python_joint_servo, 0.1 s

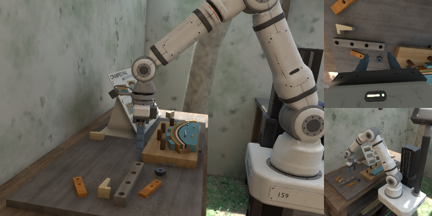R joints 75 25 108 0 47 0, 183 -481 139, -1 0 -100, -97 -25 1, 55. Torso joints 469. Base. Camera 963 -255 457, -95 -20 -25, -23 97 7
arm.servo_j([1.318, 0.429, 1.893, -0.008, 0.820, 0.004])
arm.gripper.move(0.055)
torso.move(0.469)
base.move(0.000, 0.000, 0.000)

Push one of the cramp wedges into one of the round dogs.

arm.servo_j([1.226, 0.512, 1.761, -0.001, 0.865, 0.184])
